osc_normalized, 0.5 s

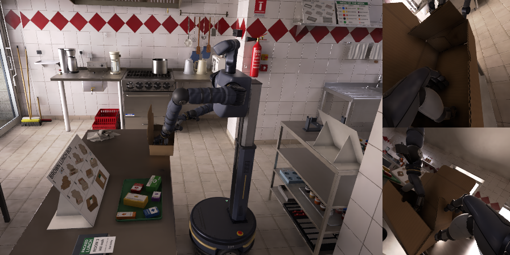R 412 -161 980, 62 38 -69, 58 36 73, 61, tips 16 15 128, 20 86 128, 4 96 126, -13 98 122, -28 99 105. L 480 15 897, 1 0 -100, -41 91 -1, 51, tips 14 -14 124, 21 -79 126, 4 -80 125, -13 -81 121, -27 -83 110. Base. Camera 538 1677 1740, -14 -91 -38, -99 14 3

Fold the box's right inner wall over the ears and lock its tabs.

[0.101, 0.088, -0.055, -0.151, 0.149, 0.507, 0.37, 0.000, 0.040, -0.017, -0.001, -0.039, -0.008, 0.000, -0.033, -0.007, 0.000, -0.045, 0.000, 0.000, -0.036, 0.015, 0.000, 0.000, 0.000, 0.000, 0.000, 0.000, 0.24, 0.008, 0.006, 0.002, 0.000, -0.014, 0.000, 0.000, 0.000, 0.000, 0.000, 0.000, 0.000, 0.000, 0.000, 0.000, 0.000, 0.000, 0.000]
